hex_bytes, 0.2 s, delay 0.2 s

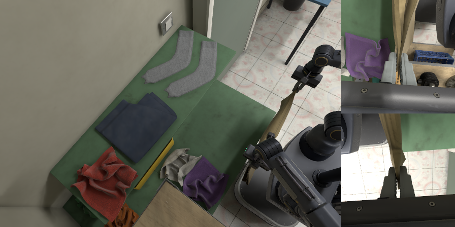R 519 1009 540, -10 98 -14, -81 0 59, 5. L 263 1009 190, 0 100 0, 81 0 -59, 6. Base. Camera 2070, -9 91 40, 100 10 0

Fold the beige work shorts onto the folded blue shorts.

7DB91C8D4800800800FFF8066DC8D5800800800F02800800800
